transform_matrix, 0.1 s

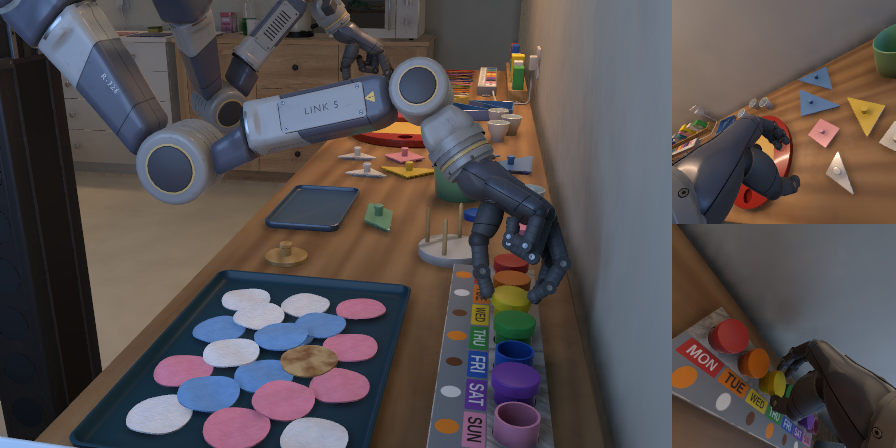R 681 -268 57, -1 -43 -90, 100 0 -1, 34, tips 14 22 125, 24 72 126, 6 70 125, -10 43 56, -22 42 51. L 380 480 143, 0 0 -100, -94 -35 0, 49, tips 15 -15 124, 24 -79 125, 6 -79 125, -10 -40 66, -21 -39 60. Base. Camera 650 -976 384, -21 91 -35, 98 22 -1
right matrix: -0.005 1.000 -0.007 0.681 0.903 0.001 -0.430 -0.268 -0.430 -0.008 -0.903 0.057; gripper: 0.034; thumb: 0.014 0.022 0.125; index: 0.024 0.072 0.126; middle: 0.006 0.070 0.125; ring: -0.010 0.043 0.056; little: -0.022 0.042 0.051
left matrix: 0.347 -0.938 0.000 0.380 -0.938 -0.347 -0.004 0.480 0.004 0.002 -1.000 0.143; gripper: 0.049; thumb: 0.015 -0.015 0.124; index: 0.024 -0.079 0.125; middle: 0.006 -0.079 0.125; ring: -0.010 -0.040 0.066; little: -0.021 -0.039 0.060
base: 0.000 0.000 0.000

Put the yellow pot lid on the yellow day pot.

right matrix: 0.026 0.998 0.057 0.682 0.902 0.001 -0.432 -0.269 -0.431 0.063 -0.900 0.053; gripper: 0.019; thumb: 0.015 0.031 0.123; index: 0.023 0.064 0.124; middle: 0.006 0.067 0.124; ring: -0.011 0.042 0.056; little: -0.021 0.042 0.051
left matrix: 0.347 -0.938 -0.001 0.380 -0.938 -0.347 -0.004 0.480 0.004 0.002 -1.000 0.143; index: 0.024 -0.079 0.126; middle: 0.006 -0.079 0.126; ring: -0.010 -0.040 0.065; little: -0.022 -0.039 0.059
